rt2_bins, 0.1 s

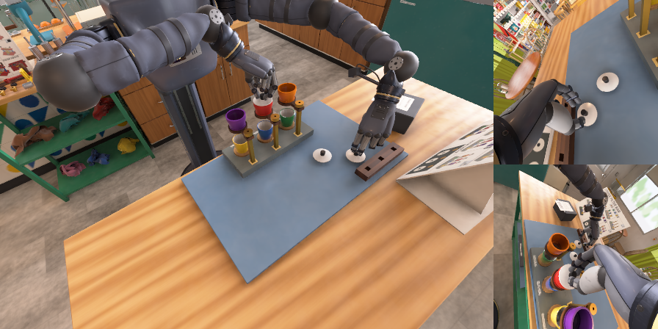R 417 82 204, 5 0 -100, 71 70 3, 7, tips 15 35 124, 23 57 126, 6 57 125, -10 43 56, -22 42 51. L 669 243 66, -1 0 -100, -34 94 0, 28, tips 15 -25 124, 24 -68 125, 6 -68 125, -10 -40 66, -21 -39 59. Base. Camera 860 -269 589, -54 32 -78, 61 78 -10

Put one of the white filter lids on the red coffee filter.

0 128 128 128 128 128 128 255 128 128 128 128 128 128 128 128 128 128 128 128 128 128 128 128 128 128 128 128 128 181 128 128 128 128 128 128 128 128 128 128 128 128 128 128 128 128 128 128
